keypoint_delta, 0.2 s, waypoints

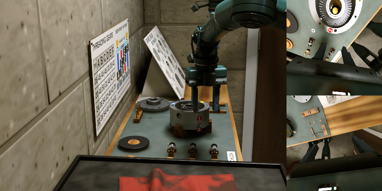R 276 261 1512, 0 100 0, 17 0 99, 110. L 172 379 1092, 0 100 0, 99 0 14, 49. Base. Camera 505, -1 30 96, 100 3 0

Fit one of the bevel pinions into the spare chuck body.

R501500499500500501498499501 L519527447484500486516501511 B500500500
